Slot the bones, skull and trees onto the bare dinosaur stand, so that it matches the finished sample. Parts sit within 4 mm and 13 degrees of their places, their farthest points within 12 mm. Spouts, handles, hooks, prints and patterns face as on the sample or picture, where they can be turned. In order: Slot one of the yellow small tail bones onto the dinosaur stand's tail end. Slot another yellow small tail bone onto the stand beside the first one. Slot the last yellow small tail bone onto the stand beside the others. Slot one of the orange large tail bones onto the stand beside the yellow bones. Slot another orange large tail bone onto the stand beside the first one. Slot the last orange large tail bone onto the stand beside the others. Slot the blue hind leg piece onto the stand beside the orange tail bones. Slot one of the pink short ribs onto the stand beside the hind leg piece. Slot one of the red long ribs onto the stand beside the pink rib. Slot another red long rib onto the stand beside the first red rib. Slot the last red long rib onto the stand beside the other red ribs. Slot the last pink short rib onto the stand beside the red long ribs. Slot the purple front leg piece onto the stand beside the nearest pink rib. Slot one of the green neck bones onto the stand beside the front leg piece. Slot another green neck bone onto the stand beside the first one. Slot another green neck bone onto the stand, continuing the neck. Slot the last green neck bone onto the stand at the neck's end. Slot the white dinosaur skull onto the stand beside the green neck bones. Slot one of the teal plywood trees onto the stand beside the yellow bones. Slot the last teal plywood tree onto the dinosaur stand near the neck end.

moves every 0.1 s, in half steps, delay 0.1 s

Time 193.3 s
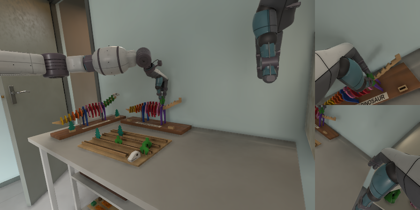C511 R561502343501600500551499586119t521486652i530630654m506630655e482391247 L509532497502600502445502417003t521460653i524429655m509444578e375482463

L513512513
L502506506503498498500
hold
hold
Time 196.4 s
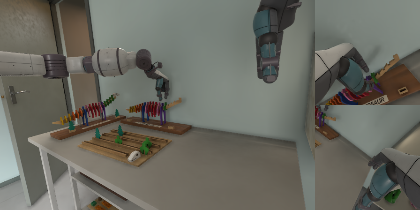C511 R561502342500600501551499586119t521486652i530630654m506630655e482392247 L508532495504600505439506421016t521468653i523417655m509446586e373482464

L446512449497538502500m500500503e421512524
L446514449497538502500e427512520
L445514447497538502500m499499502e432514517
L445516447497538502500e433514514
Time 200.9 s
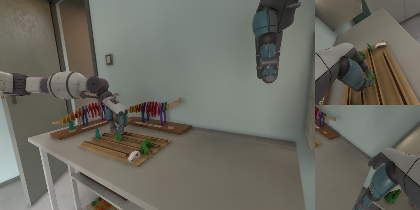C511 R561502343500600500551499586119t521486652i530630654m506630655e482392247 L452561442500600500409500541002t521459653i525429655m509446583e318501472

L554438544500466500500e533466507
L557448549501464497500t501491497i501508497m500499498e537470505
L557452549501462497500
L554458548502462499500
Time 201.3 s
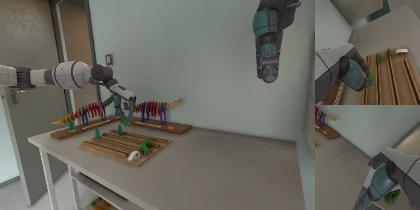C511 R561501343501600500551499586119t521486652i530630654m506630655e482391247 L463547451500600500402501519002t521459653i525429655m509446580e325493473

L556462547502464499500
L557466549502464499500
L557468549502462496500e549476499
L557472549503462498500e553476497
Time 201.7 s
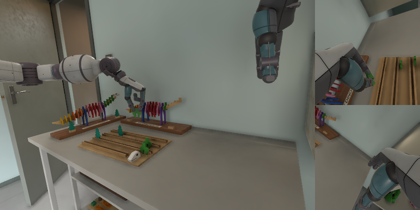C511 R561502343501600500551499586119t521486652i530630654m506630655e482391247 L475539461501600499400501491002t521459653i524429655m509445579e335489473

L555474550503462498500e556478495
L556474547502464499500e560478493
L556476547502464499500
L557478549503462498500
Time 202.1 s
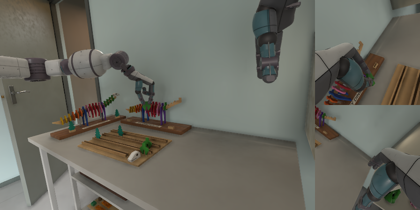C511 R561502343501600500551499586119t521486652i530630654m506630655e482392247 L487533471502600500407501464002t521459653i524429655m509445579e347484472

L557482549503462498500
L556484547503462498500
L556486547504464500500e576480478
L557490549504464500500e578480474
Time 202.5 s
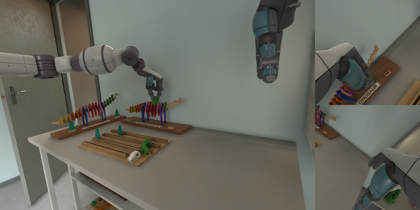C511 R561502343501600500551499586119t521486652i530630654m506630655e482392247 L500528482503600500420502440002t521459653i524429655m509445579e361481469

L556494547504464500500e578486470
L552504545504464500500e576494466
L547510541503468498500e576498466
L534522531502478499500
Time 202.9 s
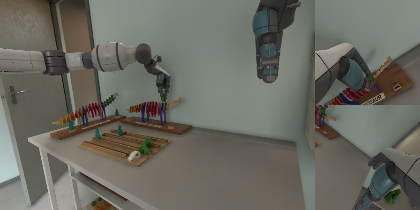C511 R561501343501600500551499586119t521486652i530630654m506630655e482392247 L512527492502600502439503421002t521459653i524429655m509445579e378478462

L521526518503486501500
L508518509
hold
L498502501502500499500
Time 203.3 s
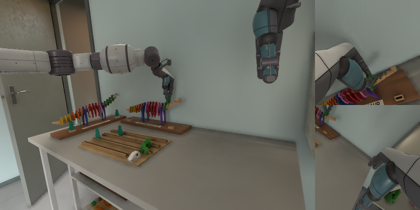C511 R561502343500600500551499586119t521486652i530630654m506630655e482392247 L517531496502600503448503414002t521459653i524429655m509445579e387479458

hold
L500502500502500499500t501489497i501510497m500499500
L501504497502500496500t502487497i502512496
L502508496502500496500i502513496
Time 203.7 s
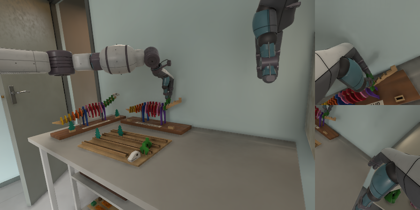C511 R561502343500600501551499586119t521486652i530630654m506630655e482392247 L517531496502600504448505414002t521459653i524429655m509445579e386480458

L502516496502500496500t501486496
L502522496
L500528500
L500528500
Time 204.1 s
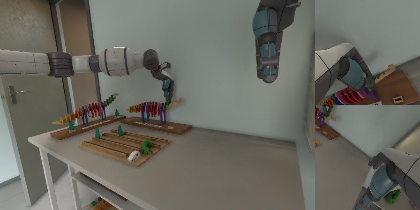C511 R561502343500600501551499586119t521486652i530630654m506630655e482392247 L517534495505600505449507415002t521459653i524429655m509444579e385482459

L500530500
L501528502
L501522502
L501516502e502500499
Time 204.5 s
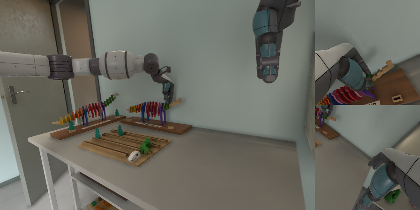C511 R561502342500600501551499586119t521486652i530630654m506630655e482392247 L517539495505600505449507414002t520459653i524429655m509444579e385485458

hold
L501516502
hold
hold
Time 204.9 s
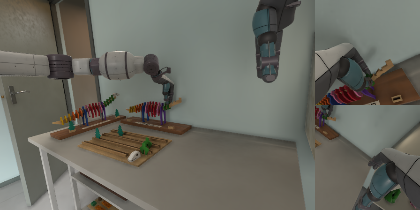C511 R560501342501600501551499586119t521486652i530630654m506630655e482391247 L517539495505600506449507415002t520459653i524429655m509444579e385484458

L501512502t502490497i501510497
L501510502t501497499i501503499
L501508502t500501500i500499500
hold
L500504500t500501500i500499500
L500500500t500501500i500499500
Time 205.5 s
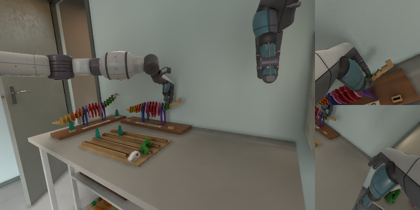C511 R561502343500600501551499586119t521486652i530630654m506630655e482392247 L518539495505600505449507415004t520460653i524427655m509444579e385484458

L501484502t500503500i499497500
L499464498t500508500i498491499m500501503
L494452487498508501500t501508500i499491499m500501504
L487456473498518501500t501504500i499493500m500501509
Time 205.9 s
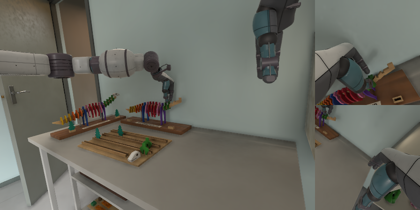C511 R561502343500600501551499586119t521486652i530630654m506630655e482392247 L517535495505600505448507415011t520465653i523422655m509444581e385483459

L480474458498528501500t501500500m500501505e457486522
L474496448498534501500m500500503e448496526
L474510443498538501500i500501500m500500503
L474514443497540502500
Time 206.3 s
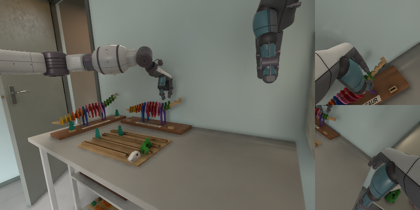C511 R561502343500600501551499586119t521486652i530630654m506630655e482392247 L513530485505600504431506428015t521467653i523417655m509445587e377480463

L472514442497540502500
L472514442497540502500m499500503e457512515
L472516442497538502500e461510513
L474518441497538502500m500500503e464510511
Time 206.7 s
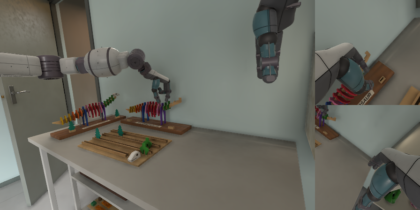C511 R561501343500600501551499586119t521486652i530630654m506630655e482392247 L507533473504600502413505451015t521467653i523418655m509446591e367483467

L474522441497540502500m500500502
L475522442498540501500
L472524442499538503500
L472524442498538504500
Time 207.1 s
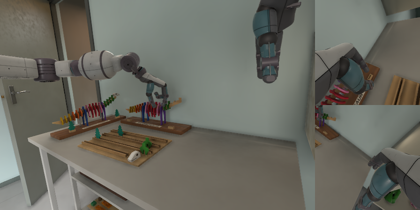C511 R561502343500600501551499586119t521486652i530630654m506630655e482392247 L501537461504600501403504477015t521467653i523418655m509446593e360486469

L472524442497540502500e479516504
L474526441497540502500
L474528441499538503500
L475534442499538503500
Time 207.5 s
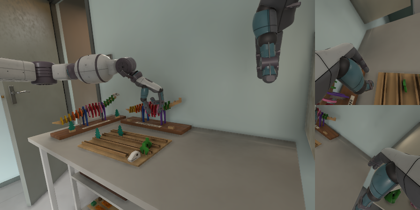C511 R561501343500600501551499586119t521486652i530630654m506630655e482392247 L495542448502600500400502506015t521467653i523418655m508446593e355490470

L474538441499538503500
L474542443499538503500e496526498
L475550445498536504500e500530496
L478556450497534502500e500536493
